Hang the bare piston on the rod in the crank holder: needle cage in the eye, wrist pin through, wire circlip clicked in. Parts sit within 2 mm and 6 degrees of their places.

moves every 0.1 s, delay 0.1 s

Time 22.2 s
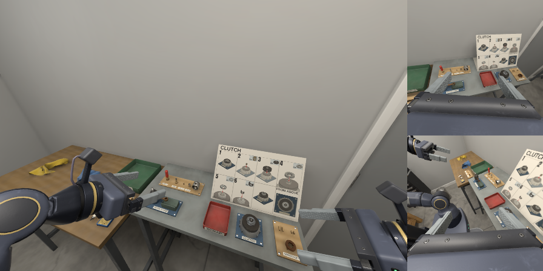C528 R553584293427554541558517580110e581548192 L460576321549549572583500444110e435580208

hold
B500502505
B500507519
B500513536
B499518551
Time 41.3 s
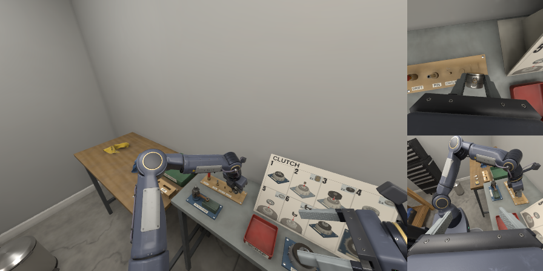C528 R553584293427554541558517580110e580548191 L542646377526594522564500423040e455576340

L483499490500519500500e477507499
L484499489500519500500
L484500490500518500500
L484500489499518500500
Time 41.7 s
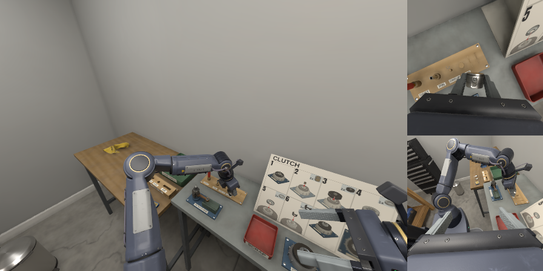C528 R553584293427554541558517580110e581548191 L536646373532594514539501408040e445578339

L484499489499518500500
L484499489500519500500
L483500490500519500500
L483500490500519500500
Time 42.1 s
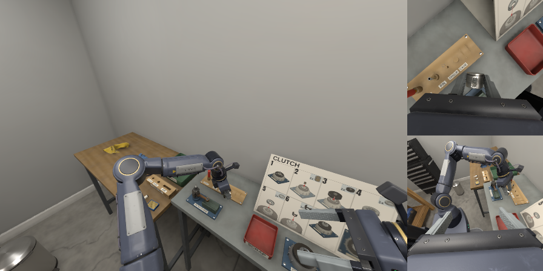C528 R553584293427554541558517580110e581548192 L529646368534594505512500401040e437581338

L484500489500519500500
L484499489500519500500
L484499489500519500500
L484500490500518500500
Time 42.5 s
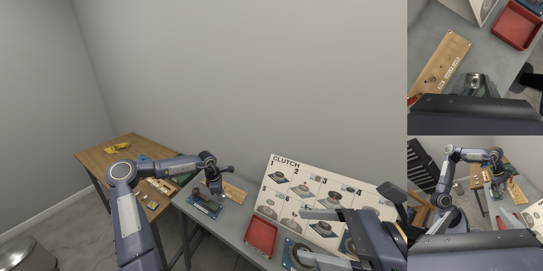C528 R553584293427554541558517580110e581548192 L522646364534594495484501401040e430585337

L485501490499518500500
L485502492500517500500
L487503494500516500500
L489505495500514500500
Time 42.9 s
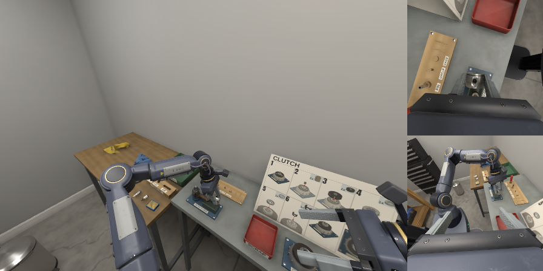C528 R553584293427554541558517580110e581548192 L515647361532594486459501409040e426589336

L491505496500512501500
L493504497500509501500
L495502498500506500500
hold
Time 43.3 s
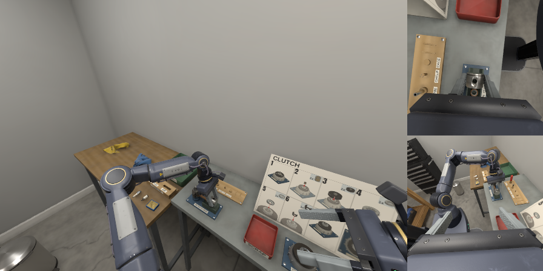C528 R553584293427554541558517580110e581548192 L512649360529594481444500417040e424592337

L499500499
hold
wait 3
L500501499501500499500
L499502500503500498500
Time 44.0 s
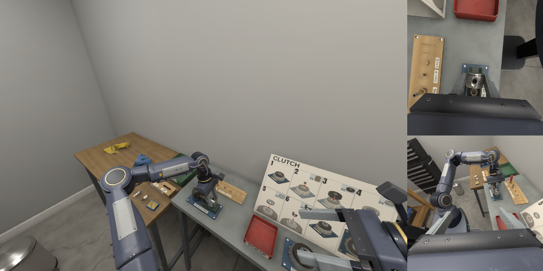C528 R553584293427554541558517580110e581548192 L511650360529594480443500418040e424593337

L499504500504500498500
L499504500504500498500
L498503500502500498500
L498502501
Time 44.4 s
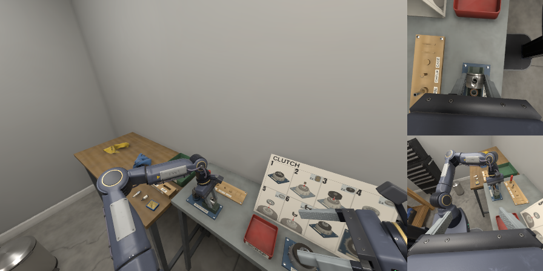C528 R553584293427554541558517580110e581548192 L511652360531594485443506418040e422593336

L497501501501500500500
L496501502501500500500e496505499
L495501502
L495501503
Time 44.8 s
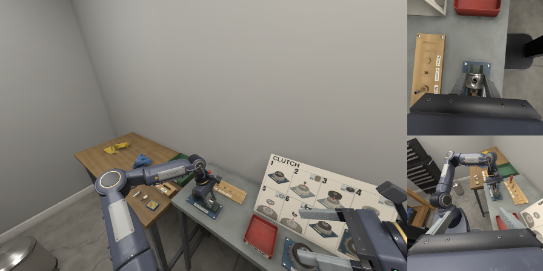C528 R553584293427554541558517580110e581548192 L510652361532594486443507418040e420594336

L495501503
L495501503
L494500503
L495500503
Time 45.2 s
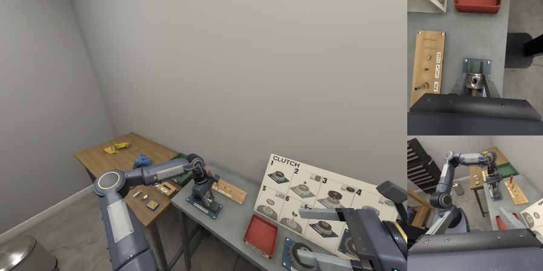C528 R553584293427554541558517580110e581548192 L508652363532594486443507418040e419595335

L495500502
L496500502
L497500501
L498500501
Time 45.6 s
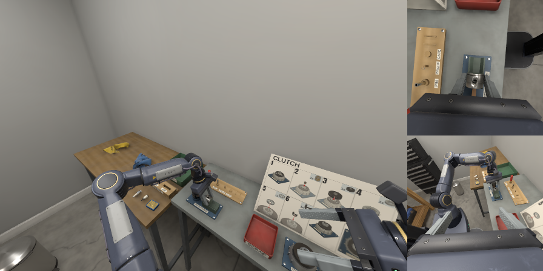C528 R553584293427554541558517580110e581548192 L506651364532594486443507418040e418595334

L498500500
L498500500
hold
hold
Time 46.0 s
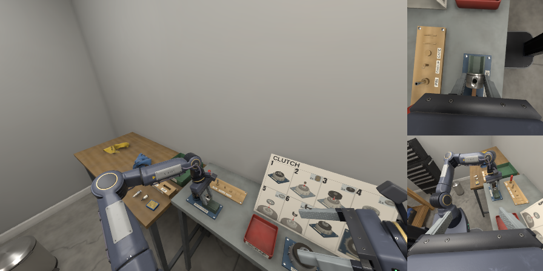C528 R553584293427554541558517580110e581548192 L505652364532594486443507418040e418595334

hold
L500500499500500500510
hold
hold
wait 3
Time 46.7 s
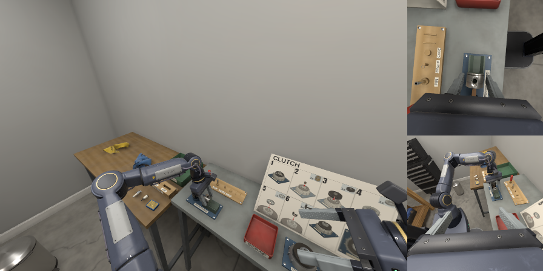C528 R553584293427554541558517580110e581548192 L505652364532594486443507418050e418595334

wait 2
L500495499
L500490499
L500484500500499500500
L501481501500497499470
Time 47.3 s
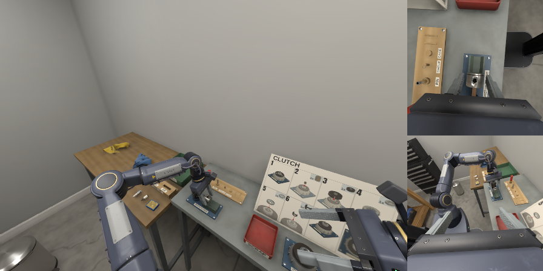C528 R553584293427554541558517580110e581548192 L505650364532594486443507418050e418594334

L502482503501493497500
L503486506501489496500
L504490509501485494500
L505492511502483493500
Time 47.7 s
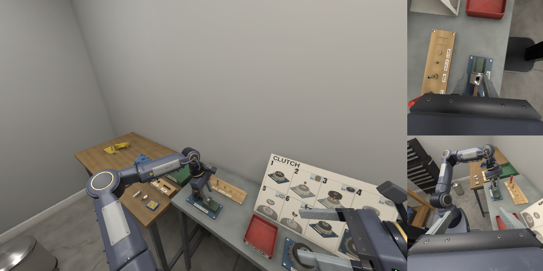C528 R553584293427554541558517580110e581548192 L506643366537592490452510413028e417591331

L505493511502482493500
L505493511502482493500
L505495511502483493500
L505498511502482493500
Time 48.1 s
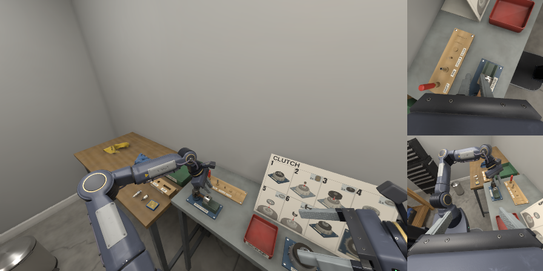C528 R553584293427554541558517580110e581548192 L508640371547588503477515404020e415588327

L505500511502482493500
L505501511502482493500
L505502511502482493500
L505503511502482493500
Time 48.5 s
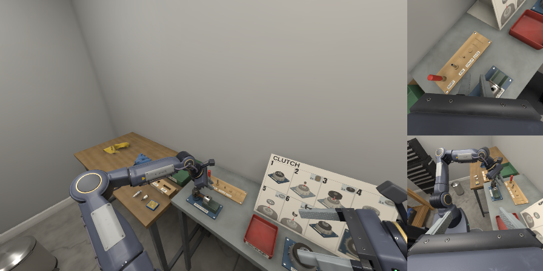C528 R553584293427554541558517580110e581548192 L511640377553583519505519402020e414585324

L505503511501483493500
L505502511502483493500
L505502512502482493500
L506502511502482493500
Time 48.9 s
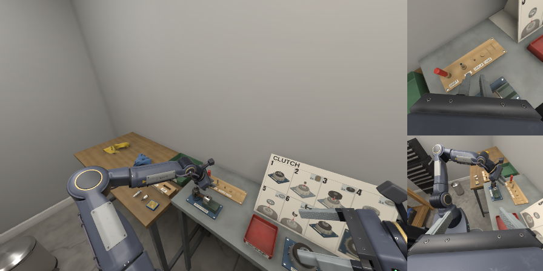C528 R553584293427554541558517580110e581548192 L513642382554577535533519407020e416578322

L506503512502482493500
L505502511502482494500e528475497
L504502511501482493500e526481500
L504502510501482493500e517493507
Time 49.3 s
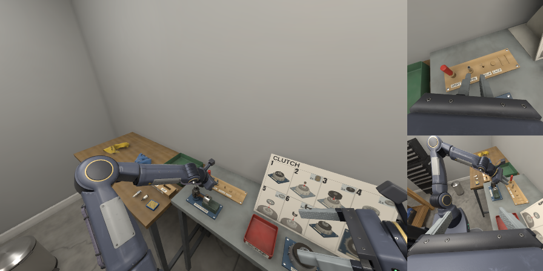C528 R553584293427554541558517580110e581548192 L515643388549570551558517420020e427567320

L505502511502482493500
L505502512502481493500
L505502512502482493500
L505502512502482493500
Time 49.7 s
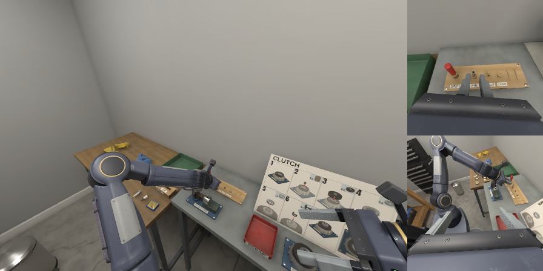C528 R553584293427554541558517580110e581548192 L517645393541565564578511439020e431569326

L505502511502482492500
L504502510502483493500
L503503507502486495500
L502503503501490496500
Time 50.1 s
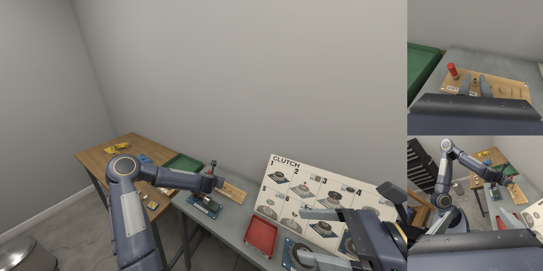C528 R553584293427554541558517580110e581548192 L520646398530559575592503461020e434578335

L500502501500494498500
L499501500500497499500
hold
hold
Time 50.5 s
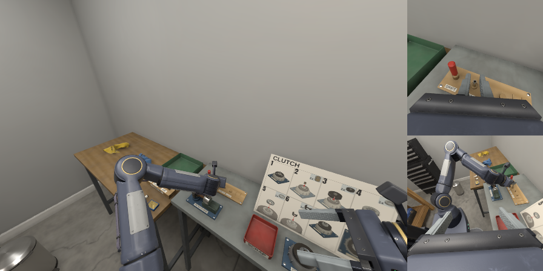C528 R553584293427554541558517580110e581548191 L520648399524558578596500471020e437581338

hold
L500502500
L501506501
L502509502
L502510502
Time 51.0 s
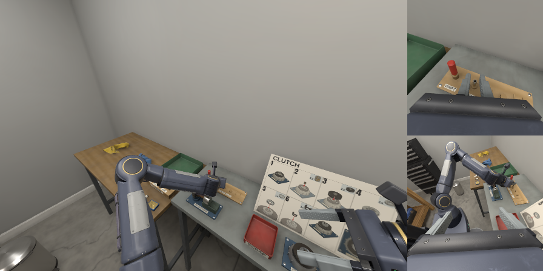C528 R553584293427554541558517580110e581548192 L520649400524558578596500471020e437582339

L501508501
L500504500
hold
L499500499
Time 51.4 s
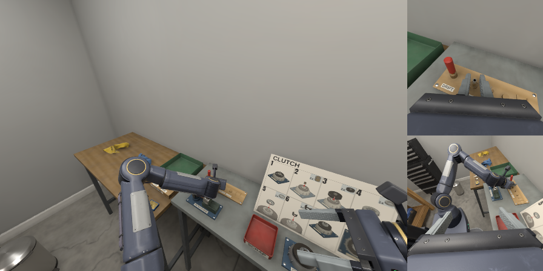C528 R553584293427554541558517580110e581548191 L521653400524558578596500471020e438585341

L499500499500500500493
hold
hold
hold
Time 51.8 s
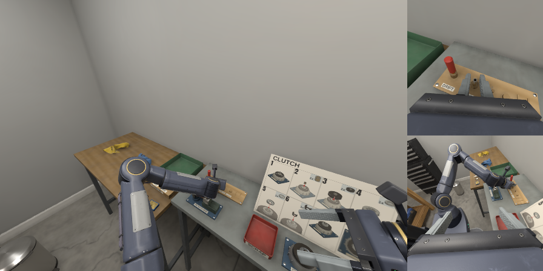C528 R553584293427554541558517580110e581548191 L521653401524558578596500471020e438585341

L500499499501500500495
hold
L500499499500500500497
hold
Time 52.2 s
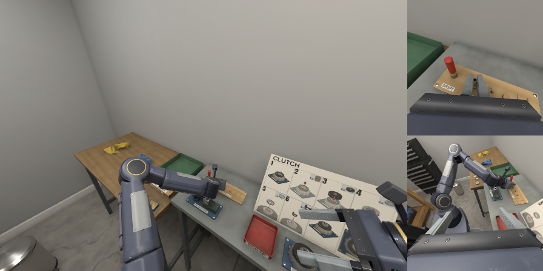C528 R553584293427554541558517580110e581548192 L521653401524557579596500471009e438585341

L500499499500500500497
hold
hold
L500497499
L500494499
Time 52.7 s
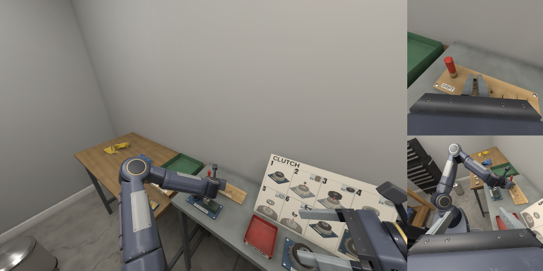C528 R553584293427554541558517580110e581548192 L521653401524557578596500471009e438585341

L499487498
L498481496
L496474490e495482486
L494470484e493477480
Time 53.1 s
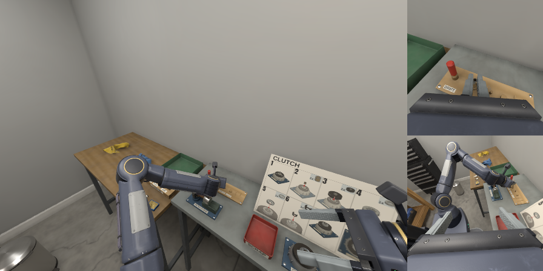C528 R553584293427554541558517580110e581548191 L520648400524557578596500471009e437581338

L488472476e490473473
L482479468e488471467
L478486462e487471463
L478492461e490473462
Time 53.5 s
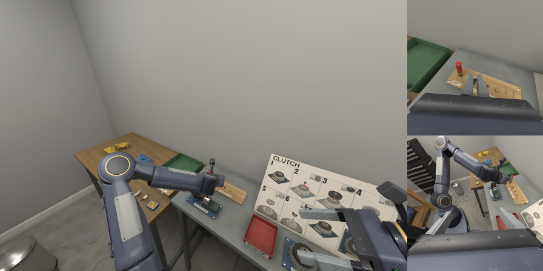C528 R553584293427554541558517580110e581548192 L515637390524557579596500471009e433569327

L481495463e494475463
L484497467
L489500474
L493501480
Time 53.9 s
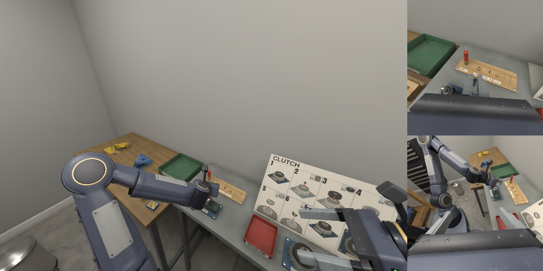C528 R553584293427554541558517580110e581548192 L507634375524557579596500471009e430558311

L496501487
L497500493
L498500497
L499499498
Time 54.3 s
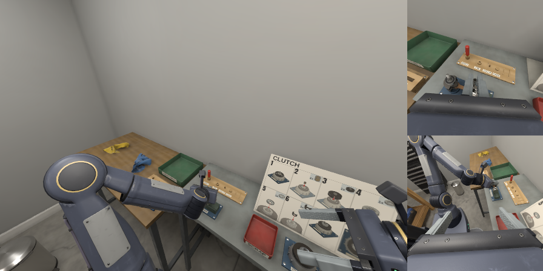C528 R553584293427554541558517580110e581548192 L505635369524557579596500471009e431555305

hold
hold
hold
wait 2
L500500499498500501500
